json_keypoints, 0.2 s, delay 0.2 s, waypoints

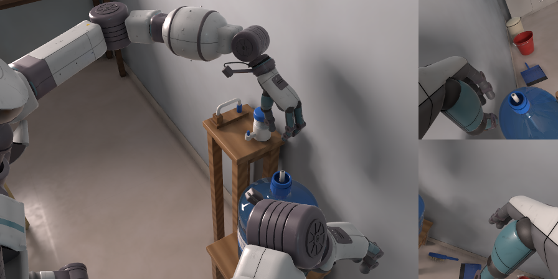R 676 -392 988, 0 0 -100, 100 0 0, 119, tips 21 -14 152, 30 130 154, 6 130 155. L 830 56 919, 1 -6 -100, -45 89 -6, 29, tips 21 -33 153, 34 -83 154, 9 -81 154. Camera 372 -672 1664, 24 70 -67, 93 -36 -4
{"right": {"points": [676.3, -392.5, 1108.1, 606.8, -392.4, 988.0, 745.8, -392.5, 988.1], "thumb": [21.3, -13.6, 151.9], "index": [29.9, 129.6, 153.6], "middle": [5.7, 130.3, 154.5]}, "left": {"points": [829.0, 63.1, 1038.8, 819.3, 77.4, 917.6, 841.3, 34.0, 920.5], "thumb": [21.1, -32.7, 153.4], "index": [34.0, -82.5, 154.5], "middle": [9.1, -81.0, 154.1]}}

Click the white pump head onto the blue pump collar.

{"right": {"points": [676.8, -392.8, 1108.1, 607.3, -392.6, 988.1, 746.3, -392.8, 988.1], "thumb": [21.2, -13.5, 151.9], "index": [30.0, 129.5, 153.6], "middle": [5.7, 130.2, 154.5]}, "left": {"points": [856.7, 196.4, 1035.3, 837.8, 237.3, 914.6, 875.4, 151.4, 916.1], "thumb": [21.0, -9.3, 153.4], "index": [34.0, -104.9, 154.6], "middle": [9.2, -105.8, 154.4]}}
